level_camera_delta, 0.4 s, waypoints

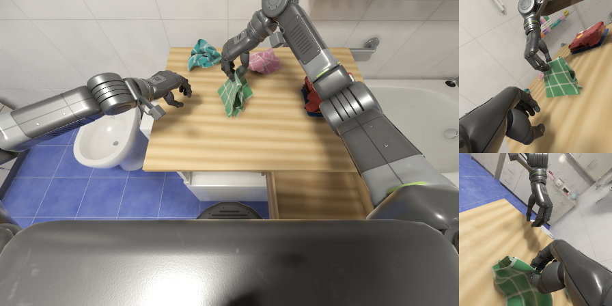R 18 407 476, 0 100 0, -100 0 -6, 0, tips 16 37 123, 21 51 125, 4 52 125, -13 47 122, -27 49 110. L -151 430 401, 20 94 28, -53 34 -78, 24, tips 15 -27 125, 21 -66 126, 4 -66 125, -12 -67 121, -28 -69 109. Base. Head 0 62. Camera 1352, 0 91 43, 100 0 0

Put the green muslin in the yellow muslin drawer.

R522457457500505500499t500509497i499495498m500499499r500500500l500500500 L500500500500500500501t500500500i500500500m500500500l500500500 B500500500
